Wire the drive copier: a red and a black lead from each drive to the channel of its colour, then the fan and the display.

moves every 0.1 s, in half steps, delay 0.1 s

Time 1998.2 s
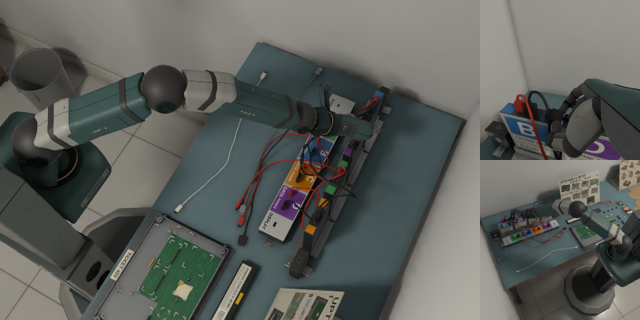C563 R560821434536575555584500445008t518530606i518563608m506544567e443734409

Ri502490496m500500497
Rm500500497
hold
hold
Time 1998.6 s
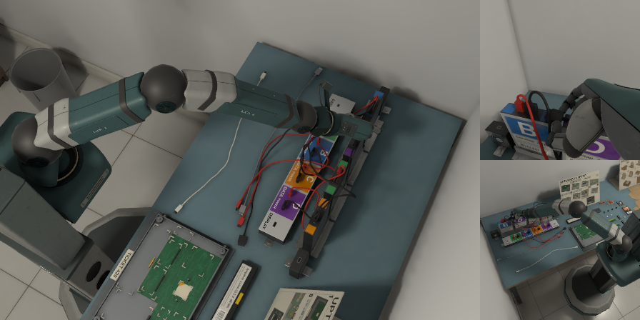C563 R560821434536575555584500445008t518530606i518563608m506544564e443734409

Rm500501499
hold
R500502500
R498492494
R496482488
R491470479499502498500
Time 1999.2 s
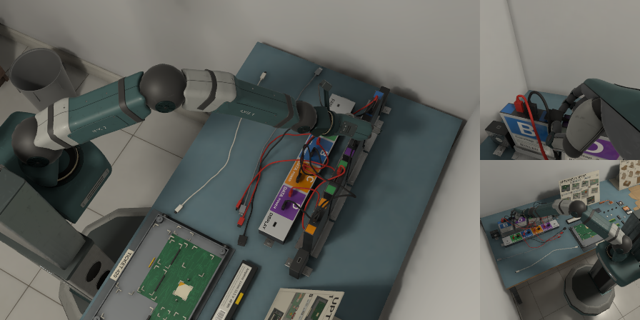C563 R559820433536575555584500445008t517530607i518563608m506545563e442733409

R485462471497502500500
R481446474
R482432484
R487448493
